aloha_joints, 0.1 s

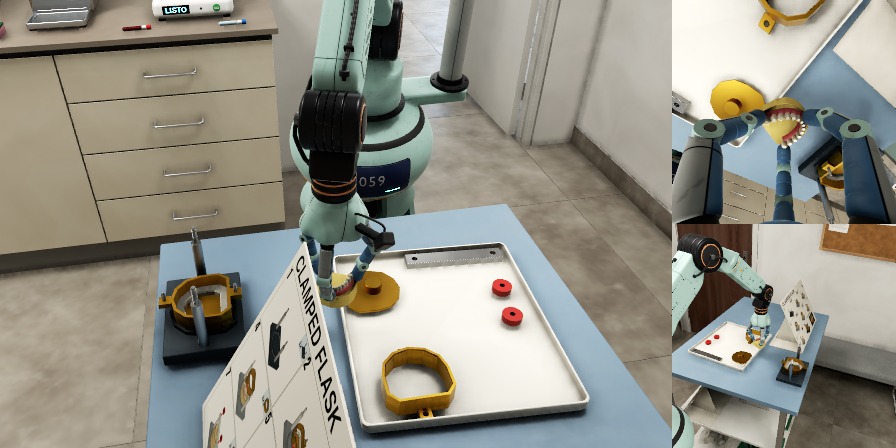R joints 20 33 91 3 50 64, 498 -188 104, -1 0 -100, 6 -100 0, 49, tips 0 -32 146, 28 16 147, -28 16 147. Torso joints 287. Base. Camera 1155 -324 693, -79 17 -59, 21 98 -1
[0.356, 0.569, 1.587, 0.057, 0.876, 1.121, 0.34, 0.000, -0.032, 0.146, 0.028, 0.016, 0.147, -0.028, 0.016, 0.147, 0.287, 0.000, 0.000, 0.000]

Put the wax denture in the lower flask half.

[0.417, 0.563, 1.586, 0.057, 0.888, 1.348, 0.24, 0.000, -0.021, 0.143, 0.014, 0.008, 0.141, -0.014, 0.009, 0.142, 0.287, 0.000, 0.000, 0.000]
